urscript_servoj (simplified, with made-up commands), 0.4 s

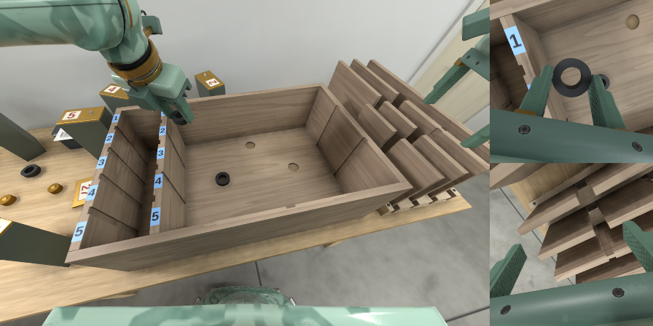R joints 123 72 -87 108 -129 139 -101, 451 -380 238, 0 1 -100, 100 -6 0, 110. L joints 126 43 -99 118 120 -93 85, 509 147 197, 29 -10 -95, -31 -95 0, 40. Torso joints 214. Base. Head 0 54. Camera 195 0 451, 58 0 -81, 0 -100 0
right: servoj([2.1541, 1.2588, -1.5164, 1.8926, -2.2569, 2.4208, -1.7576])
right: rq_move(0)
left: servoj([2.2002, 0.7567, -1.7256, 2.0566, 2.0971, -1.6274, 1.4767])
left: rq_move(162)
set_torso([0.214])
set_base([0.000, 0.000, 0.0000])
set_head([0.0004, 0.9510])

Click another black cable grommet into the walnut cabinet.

right: servoj([2.1531, 1.2599, -1.5161, 1.8915, -2.2555, 2.4194, -1.7585])
left: servoj([2.1672, 0.4185, -1.7788, 1.7979, 2.0412, -1.5876, 1.7226])
left: rq_move(254)
set_base([0.000, 0.000, -0.0004])
